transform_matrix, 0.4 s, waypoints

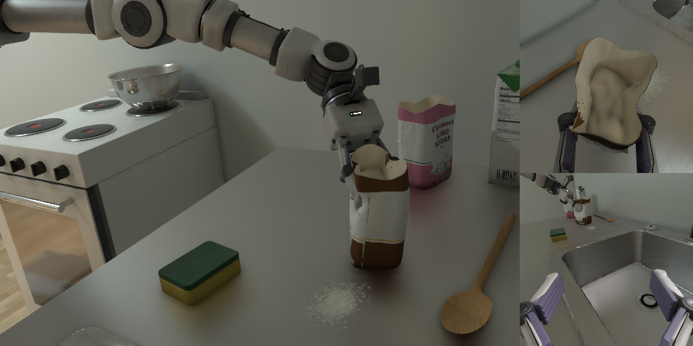R 613 -358 1008, 52 85 -7, 85 -53 -4, 96. L 840 285 1005, 52 -58 -63, -74 -67 0, 39. Camera 1024 -261 1272, -52 77 -37, 85 52 -11
right matrix: 0.072 0.849 0.523 0.613 0.038 -0.526 0.849 -0.358 0.997 -0.041 -0.070 1.008; gripper: 0.096
left matrix: 0.422 -0.739 0.525 0.840 -0.461 -0.674 -0.577 0.285 0.780 0.002 -0.625 1.005; gripper: 0.039

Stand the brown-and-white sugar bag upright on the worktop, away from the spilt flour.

right matrix: 0.072 0.849 0.523 0.614 0.038 -0.527 0.849 -0.358 0.997 -0.041 -0.070 1.007
left matrix: 0.426 -0.735 0.528 0.838 -0.461 -0.678 -0.572 0.285 0.778 0.000 -0.628 1.017; gripper: 0.031
